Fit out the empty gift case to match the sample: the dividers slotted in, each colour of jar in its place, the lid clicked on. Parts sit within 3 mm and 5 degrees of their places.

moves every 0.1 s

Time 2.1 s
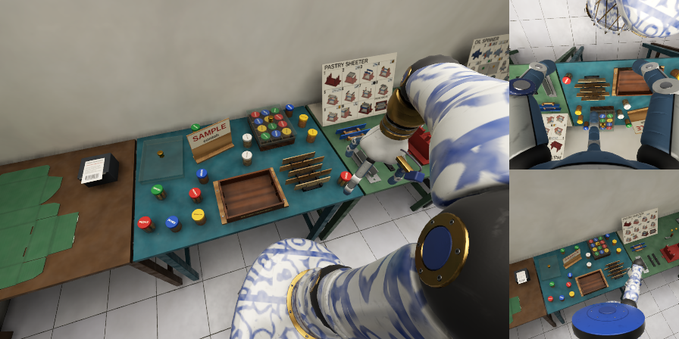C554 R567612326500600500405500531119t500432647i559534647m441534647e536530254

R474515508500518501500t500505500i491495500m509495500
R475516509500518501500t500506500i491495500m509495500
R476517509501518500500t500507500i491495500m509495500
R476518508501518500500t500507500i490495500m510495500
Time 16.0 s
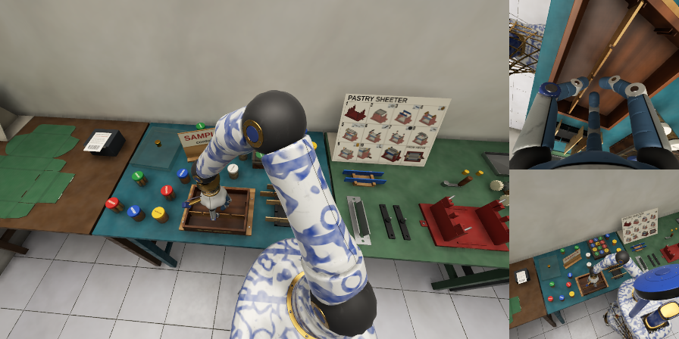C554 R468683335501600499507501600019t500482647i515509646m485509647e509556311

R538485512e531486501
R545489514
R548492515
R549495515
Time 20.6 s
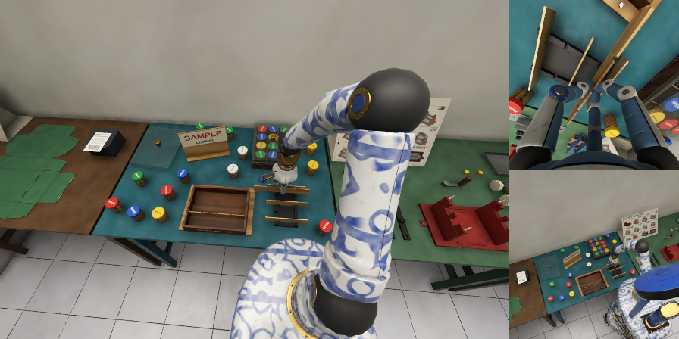C554 R524676354500600500507500600000t500492646i505504646m495504646e547548312

R451489494
R448493494
R448497494
R449499494
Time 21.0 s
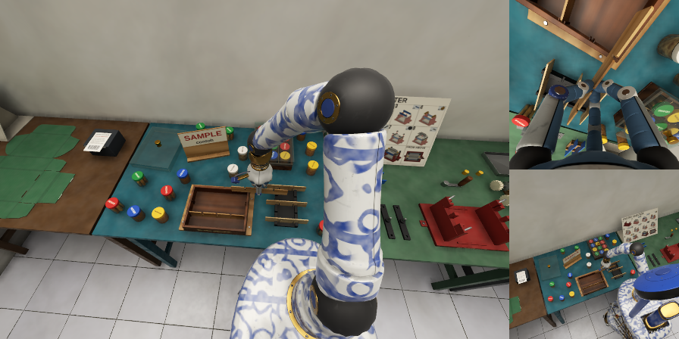C554 R502673351500600499507501600000t500492646i505504646m495504646e535548312

R448500494
R449501493
R451502494e477510506
R455503494
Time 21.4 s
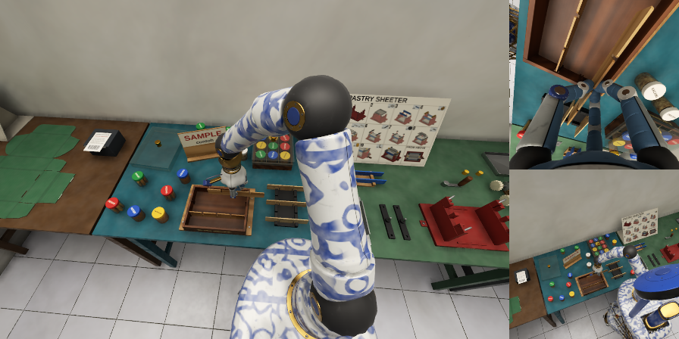C554 R481674348501600499507501600000t500492646i505504646m495504646e524551313

R461505495
R467506496
R475506497
R484506498
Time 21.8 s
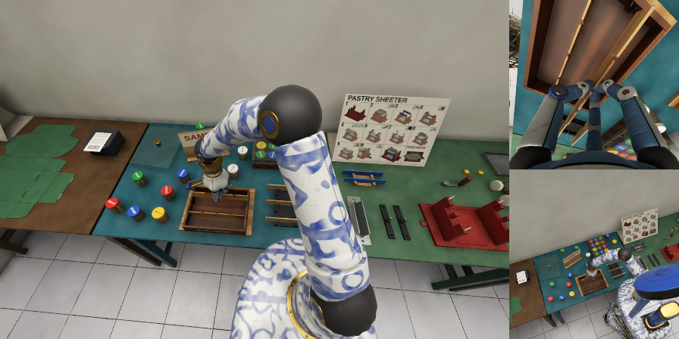C554 R468677347501600499507501600000t500492646i505504646m495504646e515556315

R491505499
hold
hold
hold
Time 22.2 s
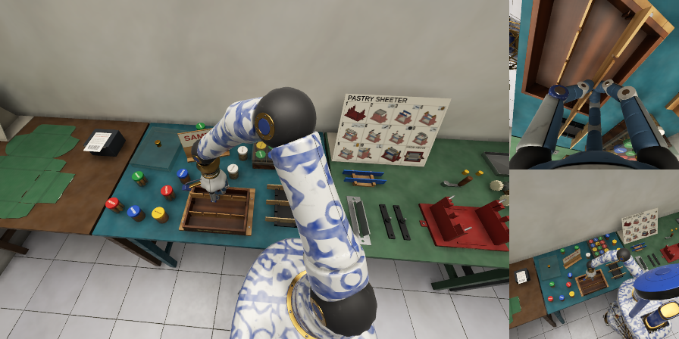C554 R466678347500600499507501600000t500492646i505504646m495504646e513557315

hold
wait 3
R500500499499500498500
R500501499498500495500
R499505499
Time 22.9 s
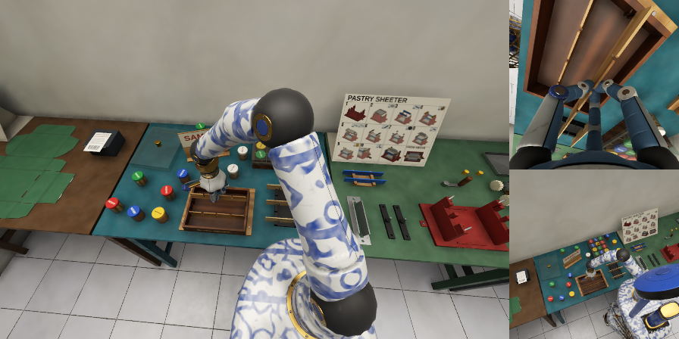C554 R466678346504600498507502600000t500492646i505504646m495504646e512558316

R499507500
R498505500
R497503500
R497502500
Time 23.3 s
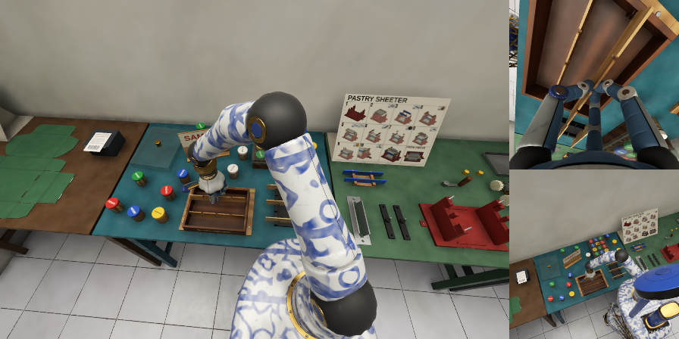C554 R465680346505600497507502600000t500492646i505504646m495504646e510560317

R499502500500500501500
R501503500500500502500
R501504500500500503500
R502506500500500503500
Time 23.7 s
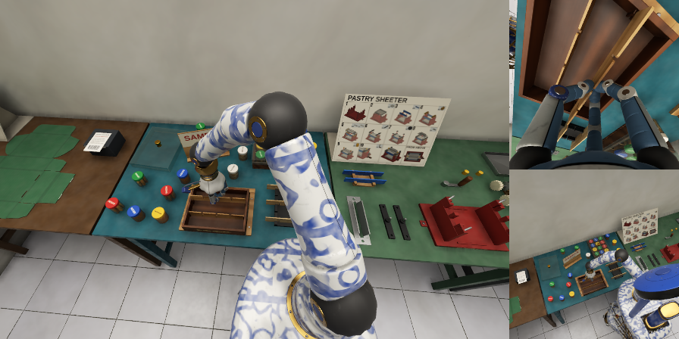C554 R465682346502600497507503600000t500492646i505504646m495504646e511560317

R503508500
R502512500
R501515499
R500514499
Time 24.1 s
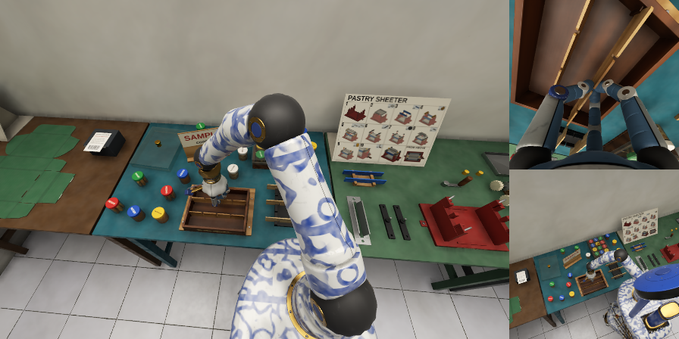C554 R466687346501600497507503600000t500492646i505504646m495504646e510563319

R500511500
R500506500
hold
R500501500
hold
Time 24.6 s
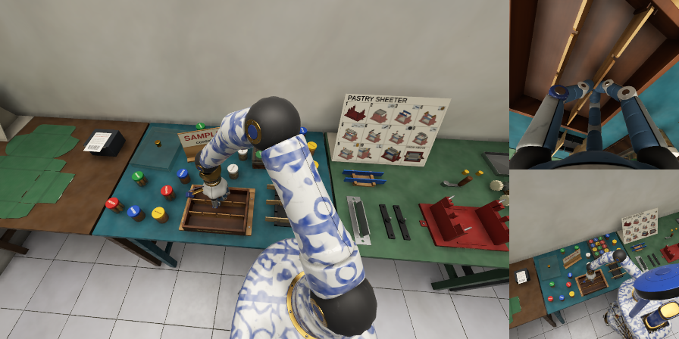C554 R466689346501600497507503600000t500492646i505505646m495505646e509565320

Rt500518489i480487483m521487483
Rt500506497i492495496m508495496
R500500501t500499500i501500500m499500500
Rt500499500i501500500m499501500
Rt500499499i501501499m499501499
Rt500499499i501501499m499501499
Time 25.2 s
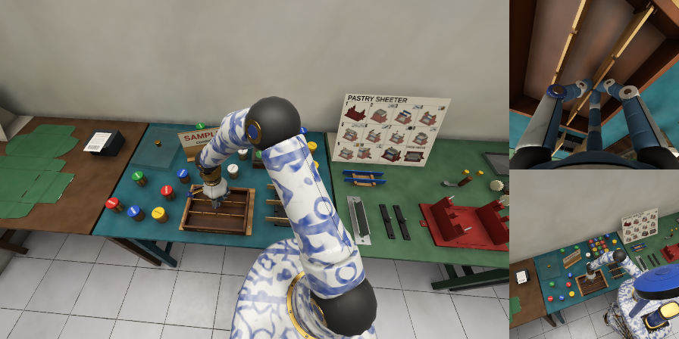C554 R466689347501600497507503600004t500489647i507506646m493506646e509565320

Rt500495500i505502500m495502500
Rt500492500i507503501m493503501
Ri507503501m493502501
Rt500497500
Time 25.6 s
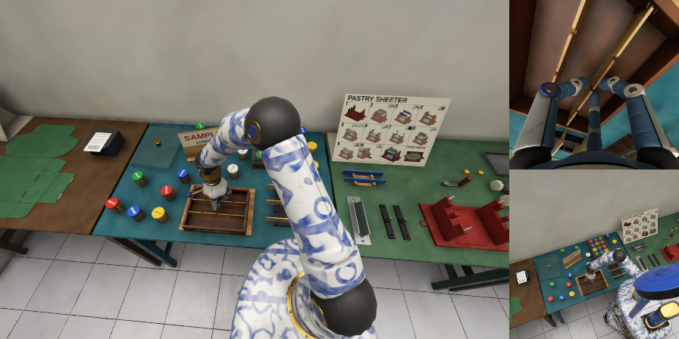C554 R466689347501600497507503600018t500481646i513509647m486508647e509565320

hold
R500498501
R501495501
R502487500
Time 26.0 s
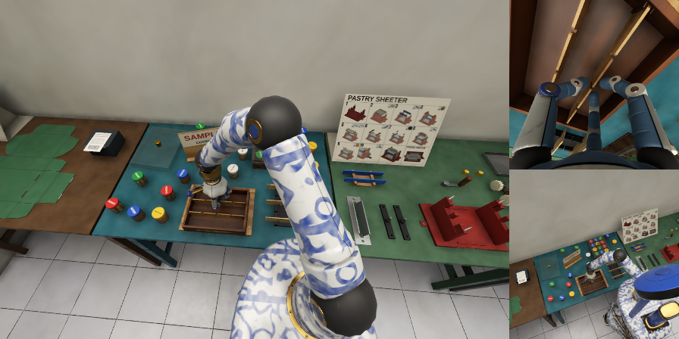C554 R466688347501600497507503600019t500482646i515510647m485509647e509564320

R506480498
R521479494
R537483489
R547487486
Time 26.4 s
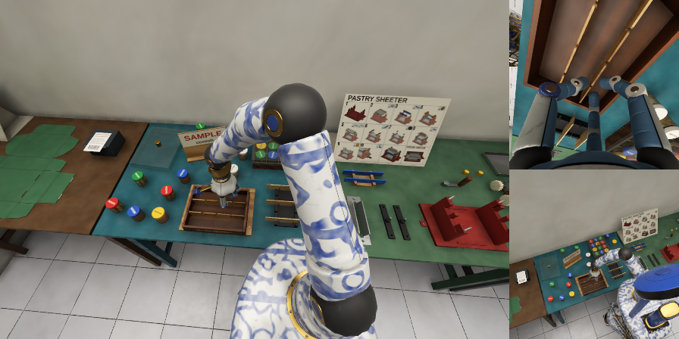C554 R477680344500600498507502600019t500482646i515510647m485509647e516556315

R551491485500500500500
R553495485
R554496484500501500500e531484487
R554498484
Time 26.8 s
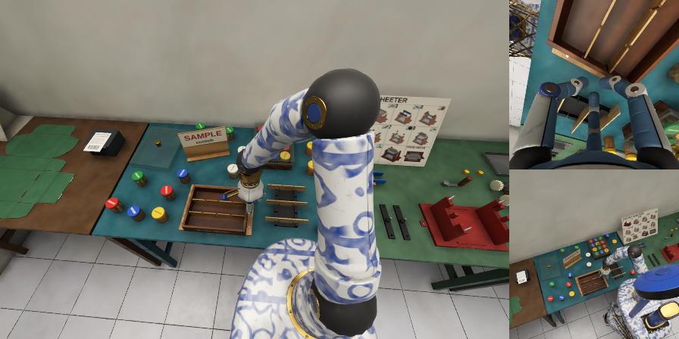C554 R500677337499600499508501600019t500482646i515510647m485509647e529546309

R553499484500500500500
R551501485
R548502486
R541504489
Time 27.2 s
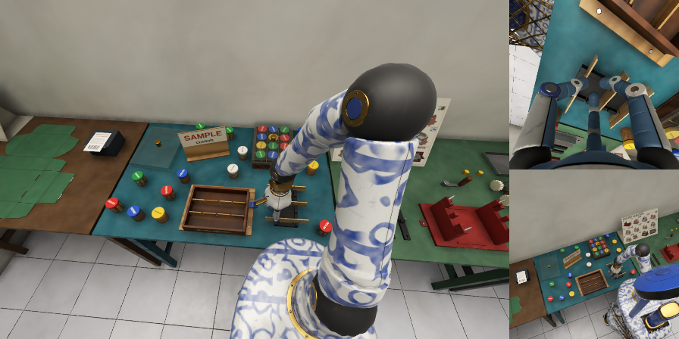C554 R522678331499600499507501600019t500482646i515510647m485509647e541542304

R533505491
R523506493
R514506495
R507503498
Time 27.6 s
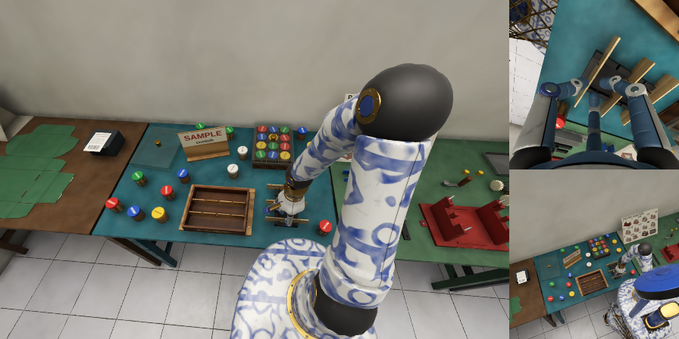C554 R531681328499600499508501600019t500482646i515510647m485509647e545542304

R502501500
hold
hold
hold
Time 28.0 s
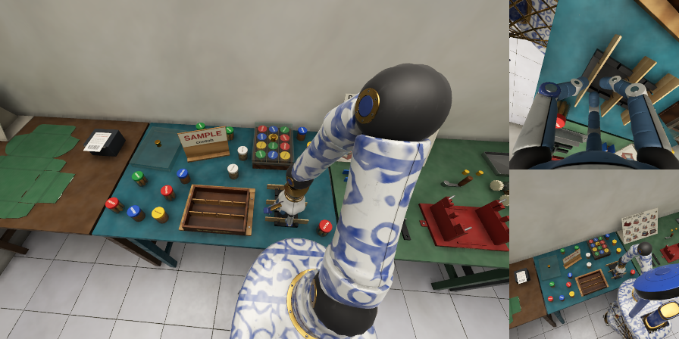C554 R531681328499600499508501600019t500482646i515510647m485509647e545542304

R501508500501500499500
R502516500
R501517500
R501514500
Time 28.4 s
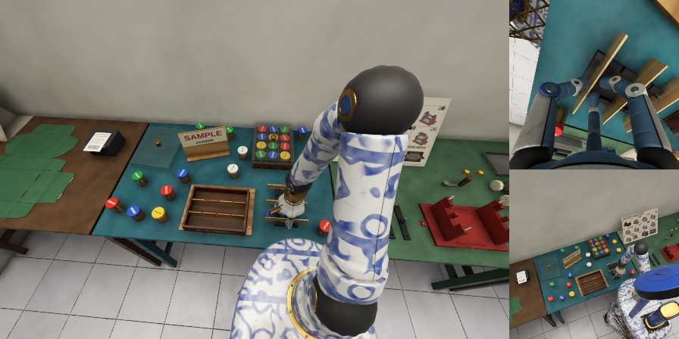C554 R531687328500600499508501600019t500482646i515510647m485509647e542545309

R500508500
hold
hold
hold
Rt500505500i496497500m505497500
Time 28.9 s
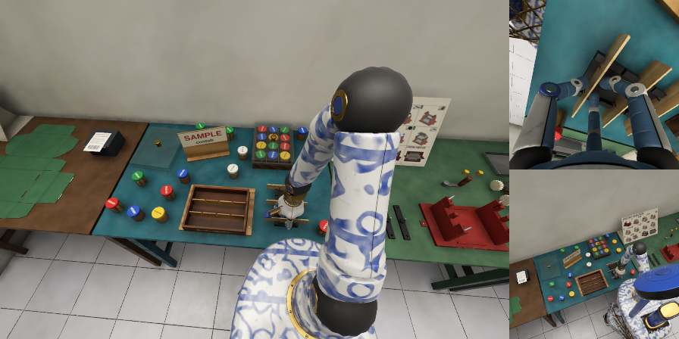C554 R531688328500600500508500600019t500482646i515510647m485509647e540547311

hold
Rt500505500i496497500
Rt500505500i495497500m505497500
Rt500505500i495497500m505497500
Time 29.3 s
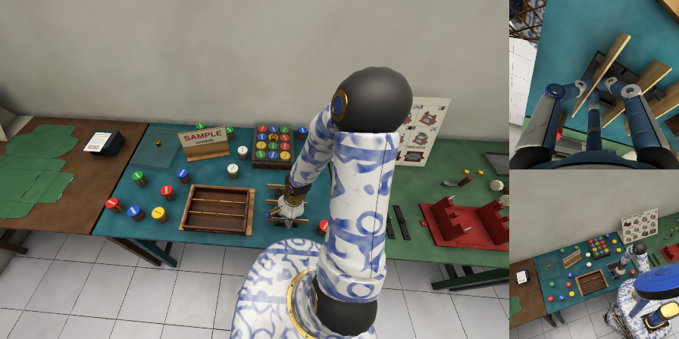C554 R531688328500600500508500600007t500488647i510506647m490506647e540547311

Rt500505500i495497500m505497500
Rt500500499i495496499m500500499
Rt500505497i494496496m506496496
Rt500515492i484489488m517489488
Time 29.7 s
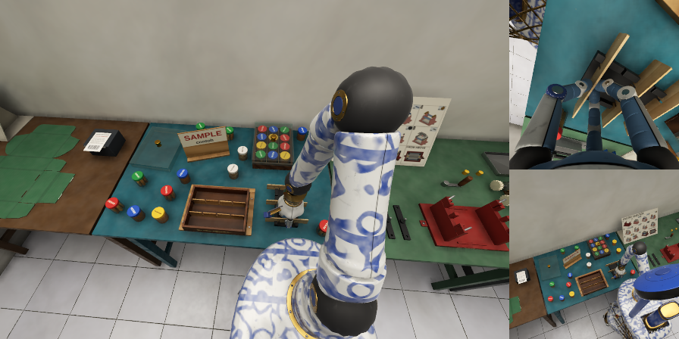C554 R531688328500600500508500600002t500489647i506504647m493505647e540547311

Rt500523486i476485479m527484478
R500495500t500525484i474484476m529483475
R500485500i473484476
R496476501500498500500t500523485m527483476
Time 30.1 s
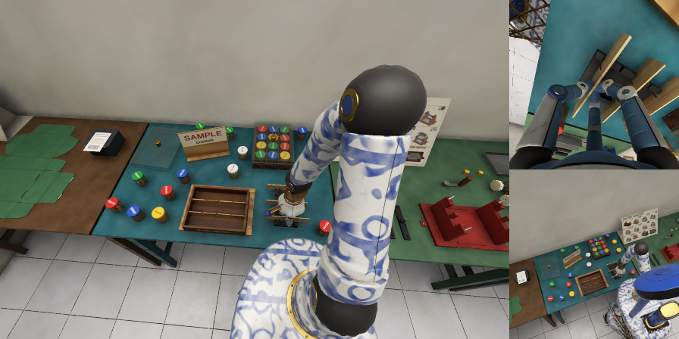C554 R531684328500600500507500600000t500491646i505504645m495504646e542545308

R489473502500495500500
R481477503500491500500
R474484504500486500500i474484477
R470490505500483500500
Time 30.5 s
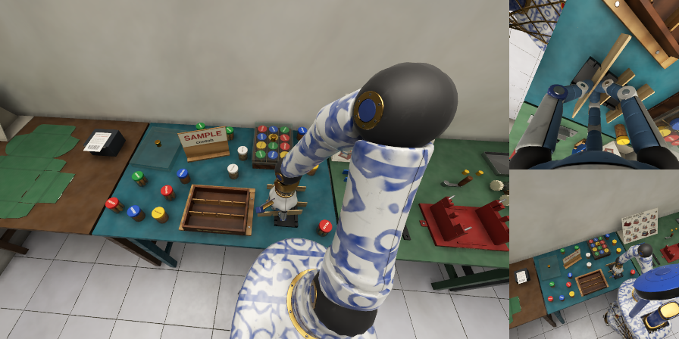C554 R522675330501600500491500600000t500491646i505504645m495504646e542540300

R469494505499482500500
R469496505499481501500e496504508
R469497505500481501500e496505509
R469497504500482500500
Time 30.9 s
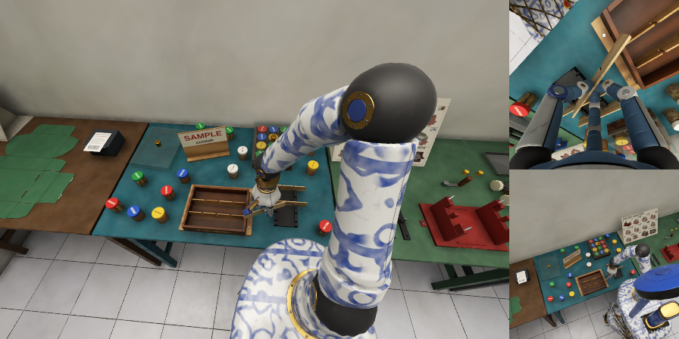C554 R510674332501600499466501594000t500491646i505504645m495504646e540541303

R468498504500482500500
R468499505500482501500
R469499506500482501500
R469499505500482501500
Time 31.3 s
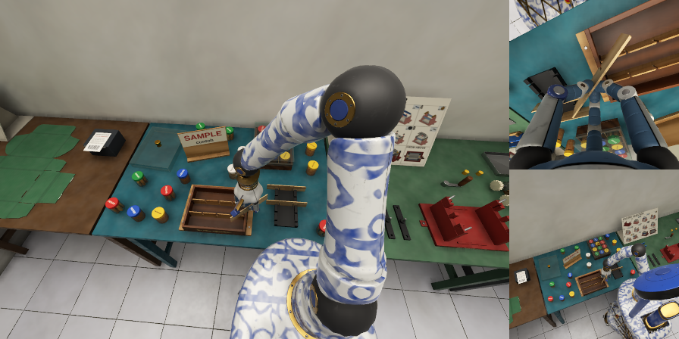C554 R495673334501600499439501579000t500491646i505504645m495504646e535544307

R469499504501482500500
R469500505501482500500
R469500505500482500500
R469500505500482500500
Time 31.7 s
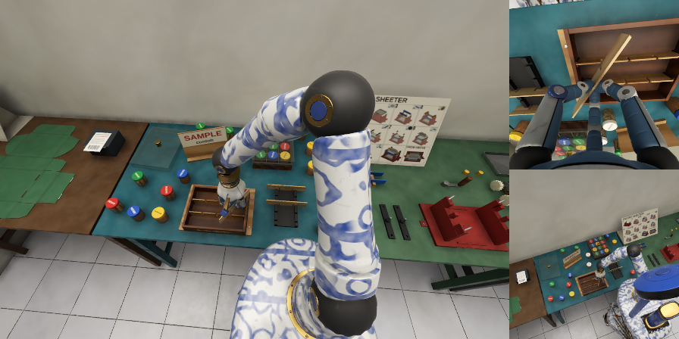C554 R481673336501600500420501560000t500491646i505504645m495504646e530549312

R469501505500482501500
R469502505500482501500
R469502504501482500500e488516514
R470502504501482500500e488516513
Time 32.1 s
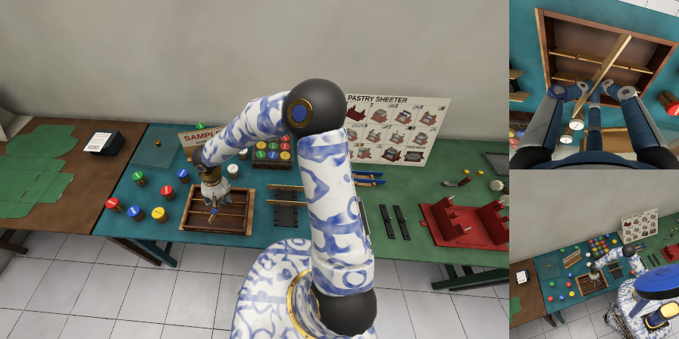C554 R468674338501600500407501535000t500491646i505504645m495504646e524555318

R470503505500482501500
R471504505500483501500
R472504504501485500500
R477505503501489500500
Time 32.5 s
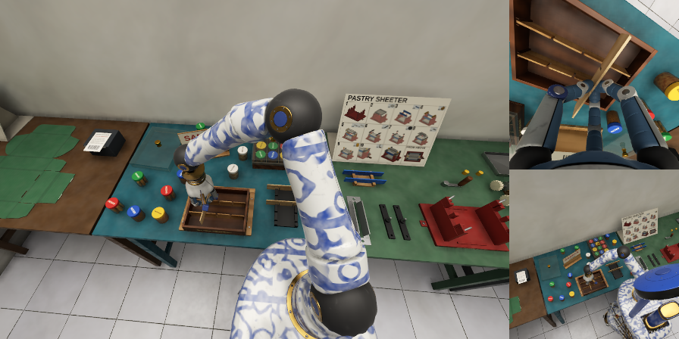C554 R455675340501600500401501512000t500491646i505504645m495504646e518563322

R484506502500493500500
R491505502
R496502501500499501500
R499500500
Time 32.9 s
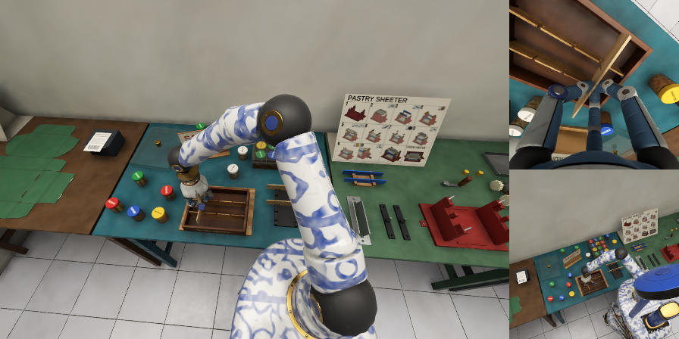C554 R452677340500600500400500507000t500491646i505504645m495504646e515566324

hold
hold
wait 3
R499501499504500498500
R498503499507500497500
